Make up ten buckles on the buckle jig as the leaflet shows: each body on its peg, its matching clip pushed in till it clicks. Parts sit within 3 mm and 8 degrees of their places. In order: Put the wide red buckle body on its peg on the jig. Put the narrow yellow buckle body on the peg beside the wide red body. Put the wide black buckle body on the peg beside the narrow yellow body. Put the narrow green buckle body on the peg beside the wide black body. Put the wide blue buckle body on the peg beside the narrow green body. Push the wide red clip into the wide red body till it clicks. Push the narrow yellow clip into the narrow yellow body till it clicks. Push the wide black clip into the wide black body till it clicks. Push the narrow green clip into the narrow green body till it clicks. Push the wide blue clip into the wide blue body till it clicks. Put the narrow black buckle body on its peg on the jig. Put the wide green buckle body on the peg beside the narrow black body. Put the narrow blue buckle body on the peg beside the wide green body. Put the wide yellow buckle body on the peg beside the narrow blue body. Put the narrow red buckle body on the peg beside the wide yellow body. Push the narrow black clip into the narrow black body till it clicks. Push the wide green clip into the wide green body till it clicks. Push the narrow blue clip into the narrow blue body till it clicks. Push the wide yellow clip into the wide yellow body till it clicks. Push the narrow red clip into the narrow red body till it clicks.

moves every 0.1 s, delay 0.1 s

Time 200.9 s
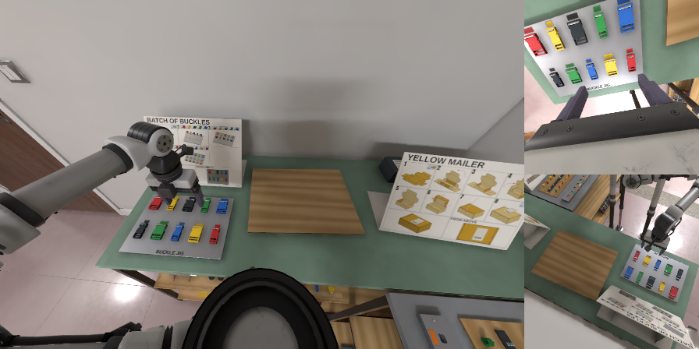C547 R445614327500600500600500493090e418548241

hold
hold
hold
hold
hold
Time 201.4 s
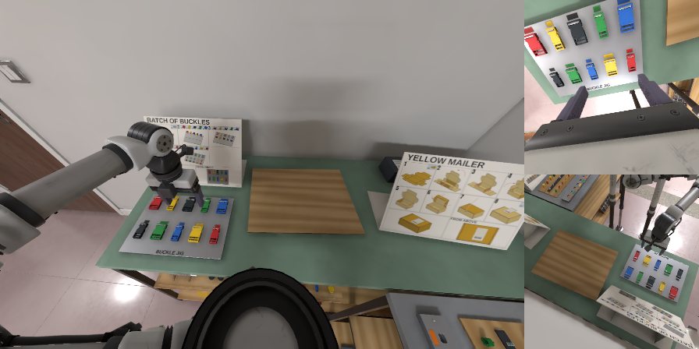C547 R445614327500600500600500493090e418548241

done
